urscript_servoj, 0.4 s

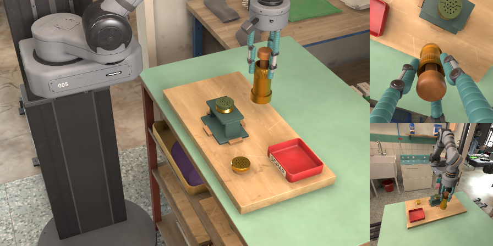R joints -39 -45 37 88 -18 66 -92, 224 504 193, 0 -1 -100, -37 -93 1, 48. Torso joints 803. Base. Camera 1286 -114 962, -74 27 -62, 36 93 -2
servoj([-0.6741, -0.7931, 0.6380, 1.5322, -0.3100, 1.1519, -1.6138])
rq_move(160)
set_torso([0.803])
set_base([0.000, 0.000, 0.0000])

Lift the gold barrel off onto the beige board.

servoj([-0.6435, -0.8341, 0.7504, 1.5821, -0.2505, 0.9575, -1.5403])
rq_move(178)
set_base([0.000, 0.000, 0.0001])
